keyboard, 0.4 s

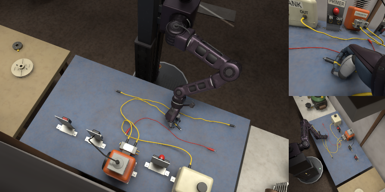R 196 1199 375, 30 88 -36, -77 0 -64, 0, tips 15 29 91, 16 45 93, 6 36 62, -8 34 55, -18 33 50. Base. Camera 1197, 2 91 42, 100 -2 0

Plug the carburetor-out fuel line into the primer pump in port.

> thumb 0 4 -2 index 0 -3 -3 middle 0 0 -3 ring 0 0 -3 little 1 0 -2
